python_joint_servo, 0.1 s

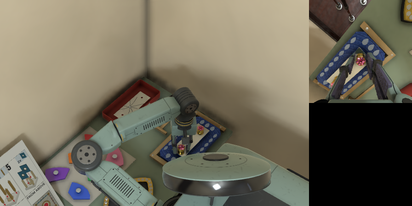R joints -7 104 74 121 69 96 113, 436 -324 55, 0 0 -100, 78 63 0, 35. Torso joints 533. Base. Camera -103 618 1559, 37 -53 -76, -81 -58 1
arm.servo_j([-0.115, 1.822, 1.283, 2.117, 1.205, 1.680, 1.973])
arm.gripper.move(0.035)
torso.move(0.533)
base.move(0.000, 0.000, 0.000)

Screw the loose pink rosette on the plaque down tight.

arm.servo_j([-0.141, 1.902, 1.322, 2.118, 1.160, 1.599, 1.499])
